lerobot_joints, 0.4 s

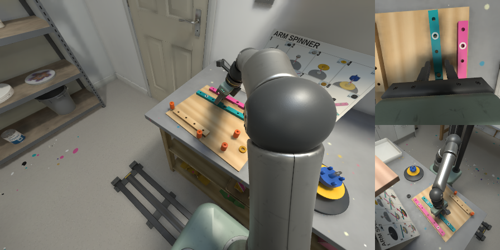R joints -58 30 -33 86 34 62 -70, 491 388 43, 2 30 -95, 100 -8 0, 36. Torso joints 306. Base. Camera -8 196 491, 49 38 -78, 61 -79 0
{"j1.pos": -58.4, "j2.pos": 29.6, "j3.pos": -32.6, "j4.pos": 86.3, "j5.pos": 34.5, "j6.pos": 61.9, "j7.pos": -69.7, "grip.pos": 33, "t1.pos": 306.4, "forward.pos": 0.0, "left.pos": 0.0, "turn_left.pos": 0.0}

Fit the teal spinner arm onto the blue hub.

{"j1.pos": -58.0, "j2.pos": 30.4, "j3.pos": -31.7, "j4.pos": 88.0, "j5.pos": 35.2, "j6.pos": 59.6, "j7.pos": -70.8, "grip.pos": 33, "t1.pos": 306.5, "forward.pos": 0.0, "left.pos": -0.1, "turn_left.pos": 0.0}
